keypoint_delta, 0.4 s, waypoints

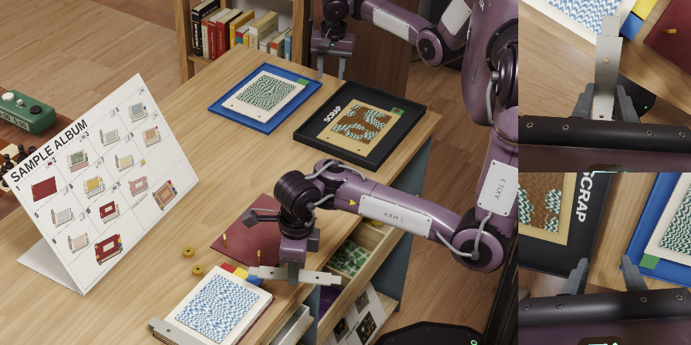R 193 1130 1722, 1 100 0, -98 1 22, 45. L 66 1106 981, 0 100 0, 15 0 99, 29. Base. Camera 1204, 0 65 76, 100 0 0

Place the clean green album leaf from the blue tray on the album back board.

R432517544491500479509500523 L499500501497500472505500529 B500500500
